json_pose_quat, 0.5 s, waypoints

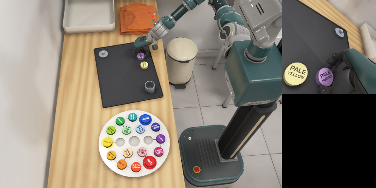R 430 -439 26, 0 0 -100, 97 -22 0, 40, tips 15 18 124, 24 74 125, 6 72 126, -10 40 66, -21 39 60. Base. Camera 532 599 1232, -5 -54 -84, -99 11 -1
{"arm": {"position": [0.430, -0.439, 0.026], "rotation": [0.002, 0.782, 0.623, -0.001], "gripper": 0.040, "thumb": [0.015, 0.018, 0.124], "index": [0.024, 0.074, 0.125], "middle": [0.006, 0.072, 0.126], "ring": [-0.010, 0.040, 0.066], "little": [-0.021, 0.039, 0.060]}, "base": [0.000, 0.000, 0.000]}

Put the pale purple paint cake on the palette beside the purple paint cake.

{"arm": {"position": [0.431, -0.408, 0.062], "rotation": [0.000, 0.766, 0.643, -0.001], "gripper": 0.023, "thumb": [0.016, 0.028, 0.122], "index": [0.023, 0.070, 0.124], "middle": [0.006, 0.069, 0.124], "ring": [-0.010, 0.040, 0.063], "little": [-0.020, 0.039, 0.057]}}
